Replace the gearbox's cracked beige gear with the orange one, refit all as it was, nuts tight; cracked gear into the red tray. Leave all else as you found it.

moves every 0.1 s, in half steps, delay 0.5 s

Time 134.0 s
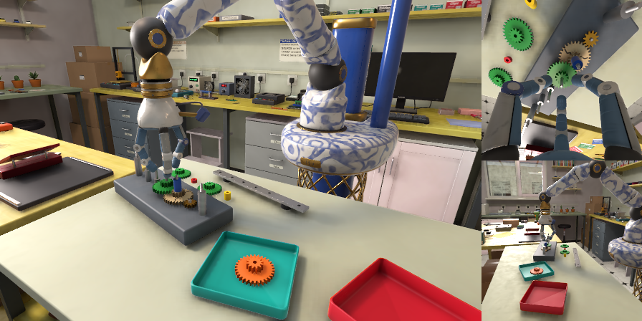C521 R460558389500600500440500420037t500474646i523513647m477513647e519459429

Rm500501500
Rt500502500i497499500m503499500
Rt500504500i495497500m505498500
hold
Rt500504501i495497500m505498500
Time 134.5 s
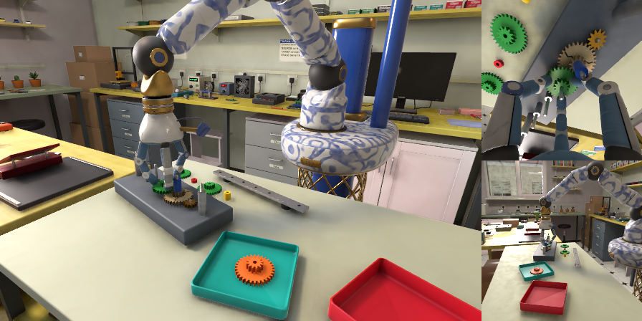C521 R460565389500600499440499420036t500474646i523513647m477513647e518461429

Rt500504501i495497500m505497500
Rt500504500i495497500
Rt500502499i499499499m501499499
Rt500505498i494496497m506497497
Rt500509496i489493494m511494494
Rt500512495i485491492m514492493
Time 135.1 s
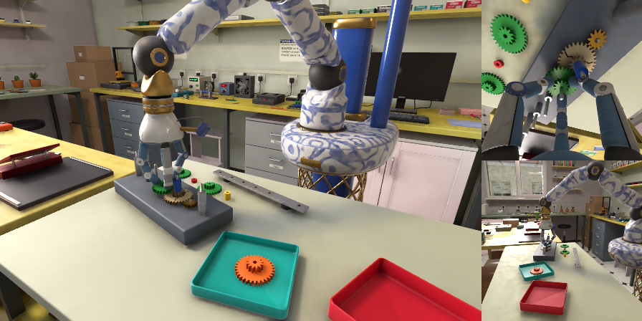C521 R460565389500600499440499420026t500478647i518510647m482511647e518461429

hold
hold
R500498500m511494494
R500486500t500511495i487490493
R500470500
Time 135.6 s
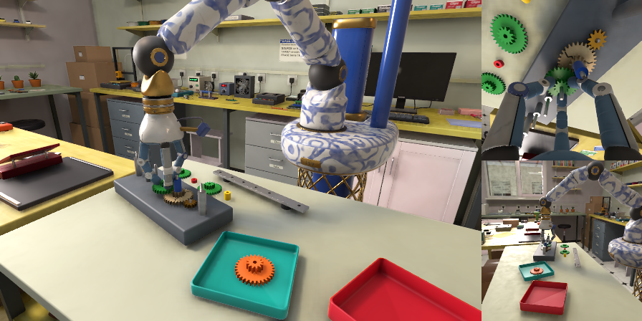C521 R460565389500600499440499420022t500480647i516510647m484509646e518461429

R500458500
R500452500
R500450500
R500450500
R506454502
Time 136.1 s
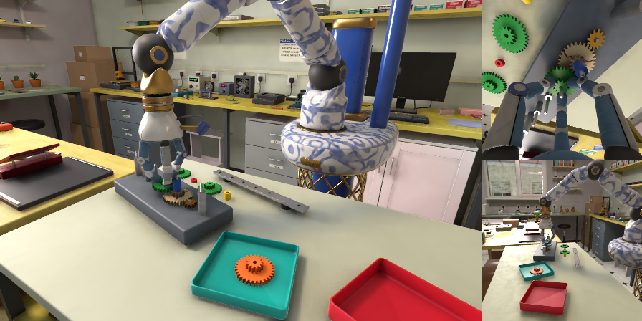C521 R460563389500600499440499420021t500480647i516510646m485508646e518461429

R517458499i488489493
R552472498502502501500
R583486497502506501500
R605494497500506500500
R609500497501506498500
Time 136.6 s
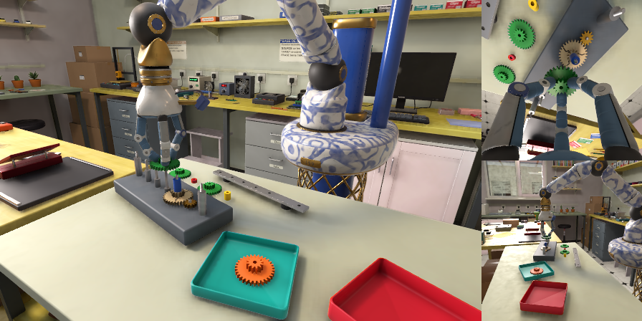C521 R460550389500600499440499420021t500480647i516510646m485508646e521456432

R605514497501506498500
R600532496501506498500
R586558496501506498500i486493493
R566580498501506498500
R544596498501506498500
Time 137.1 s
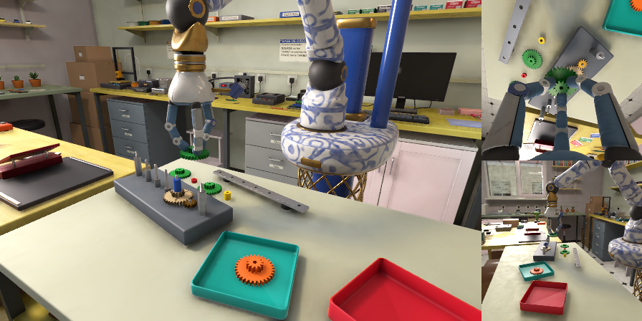C521 R479545388499600499437499422021t500481646i517508646m485509646e533446435

R527598499498504499500
R512582500498504499500
R503556502
R500532500
R500518500
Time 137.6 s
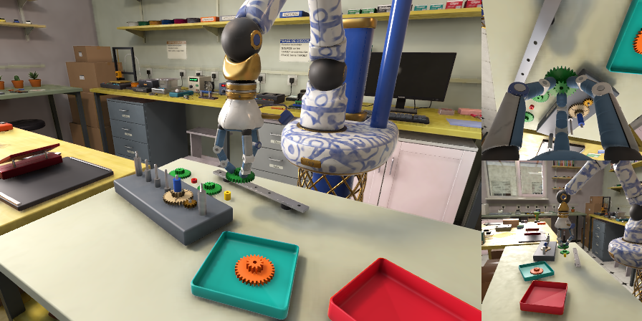C521 R502560387500600500433500426021t500481646i516508646m485509646e542443434

R500508500
hold
hold
Rt500505498i493496497m507497497
Rt500499500i500499500m501500500
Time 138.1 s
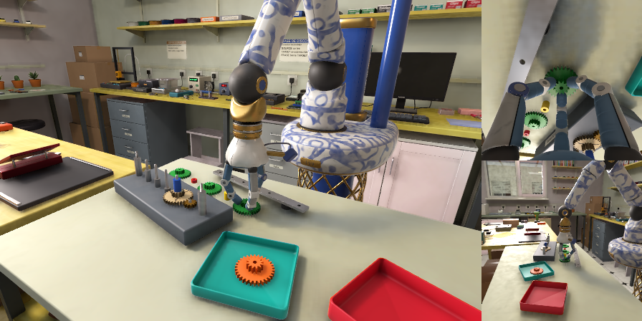C521 R504577387500600500431500428021t500481646i516508646m485509646e538451426

R500502500i501500500m499500500
Rt500498500i502501500m499501500
Rt500498500i502501500m498501500
Rt500497500i503502500m498502500
Rt500496500i503502500m496502500
Rt500496500i504502500m496503500
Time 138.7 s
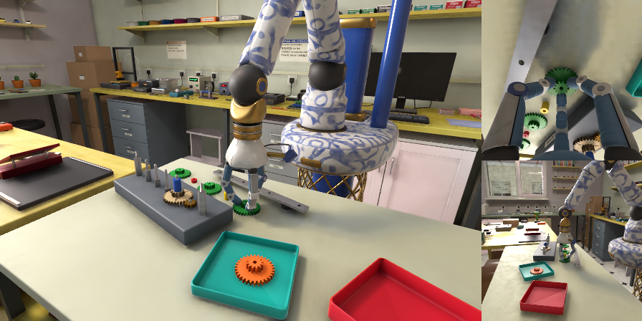C521 R504577387500600499431500428022t500480646i516509646m484509646e537451425

Rt500496501
Ri503502501m497502501
R499492502
R499478502t500499500i500501500m500501500
R497454501t500500501i501501501m499501501
R494428498500498500500
R481414497500494500500m499500501
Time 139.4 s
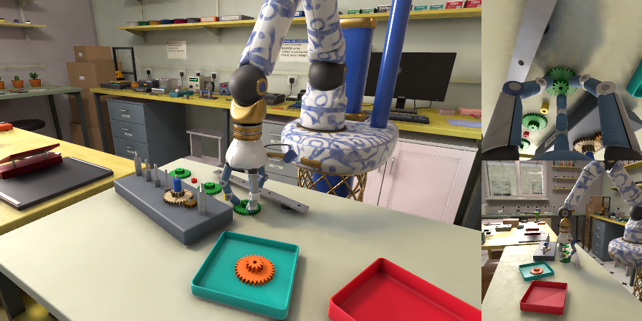C521 R504577387500600499431500428030t500476646i520511645m480511645e537451425

R461412494500492500500
R439426491500492500500
R416452486502494501500
R400478485502494501500
R396494485500492500500
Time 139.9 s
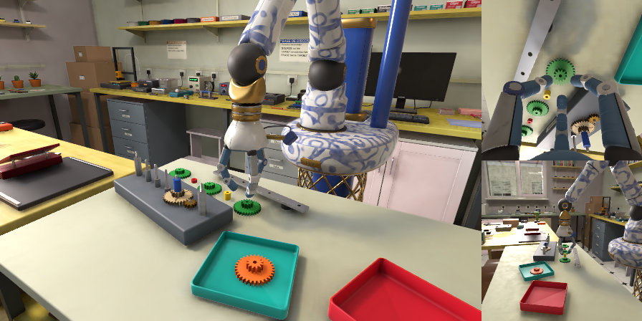C521 R503565387500600499432499427035t500475647i522512647m478513647e540446430

R403504487500492500500
R418510487
R444512490499496502500
R476514496
R496510499
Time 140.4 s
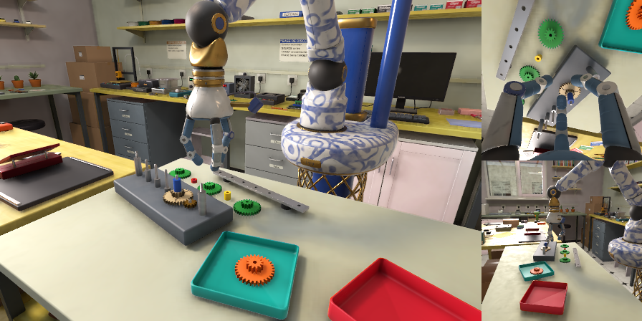C521 R483551384500600500437500422035t500475647i522513647m478512647e535447433

hold
hold
hold
hold
hold
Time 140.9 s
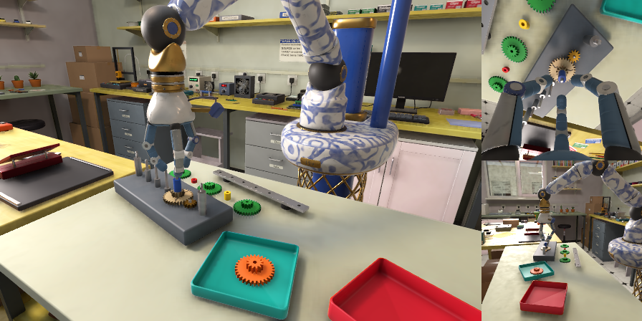C521 R468554382500600500440500420035t500475647i522513647m478512647e524456429

hold
R501516503t500502499i498499499m501500499
R501530503t500506498i494497498m506497498
R500536500501500498500t500504500i498499500m502499500
R502534501t500502499i497499499m503499499
R502522501t500506498i492495497m508495497
Rt500499500i500500501m501500500
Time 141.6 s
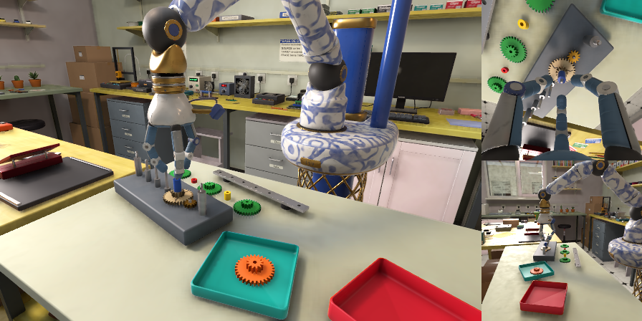C521 R468554382500600499440499420035t500475647i522513647m478512647e524456429

R500500500m499501501
Ri504502502m496502502
Rt500501501i499499501m500500502
Rt500504501i496498500m503498501
Rt500505500i495497500
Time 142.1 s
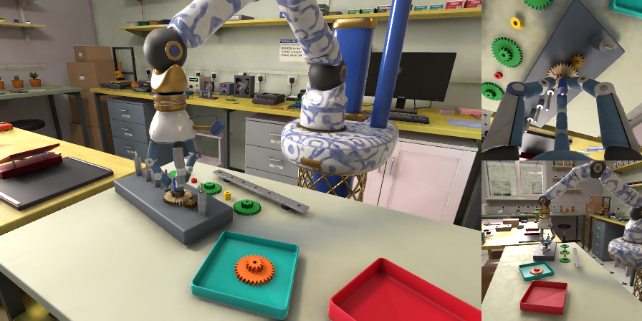C521 R468562382500600500440500420020t500482645i515509645m484509644e522459427

Rt500505500i495497500m505497500
Rt500506500i495497500m505497500
Rt500505500i495497500m505497500
Rt500505500i499500500m505497500
Rt500503498i495497497m504497497
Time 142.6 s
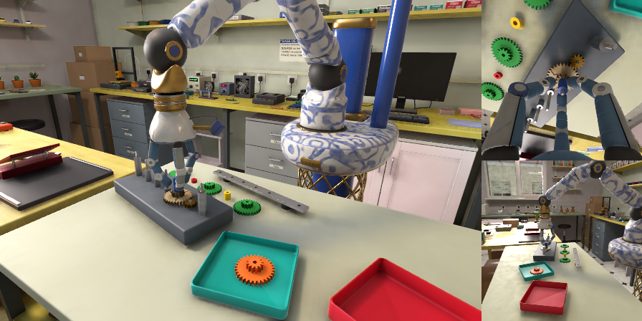C521 R468562382500600500440500420021t500481647i516509647m484510647e522459427

Rt500506496i491495494m508495494
Ri489494494m508495494
Ri491495495m508496496
hold
R500498500
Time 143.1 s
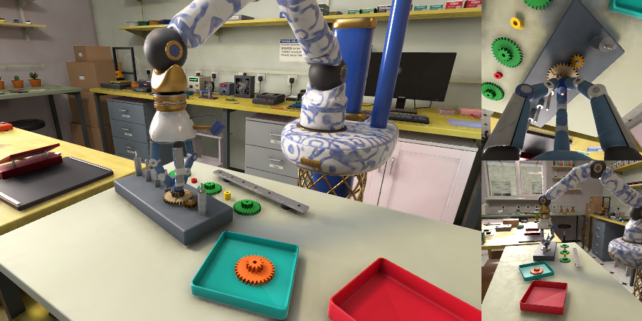C521 R468562382500600500440500420012t500487648i513507648m488507648e522459427

R500486500
R500472500
R500462500
R500456500
R500454500
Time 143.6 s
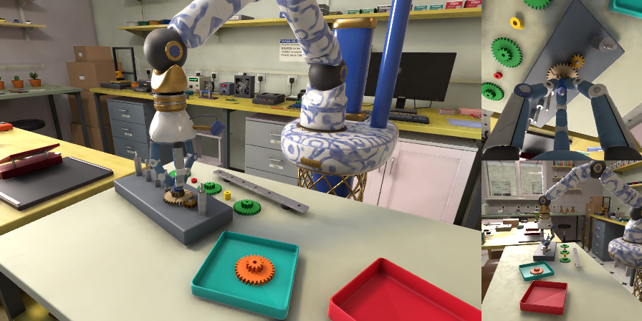C521 R468562382500600500440500420011t500487646i512507647m488506647e522459427

R504454501
R528466497
R558480492
R584490488m509497496
R599494488
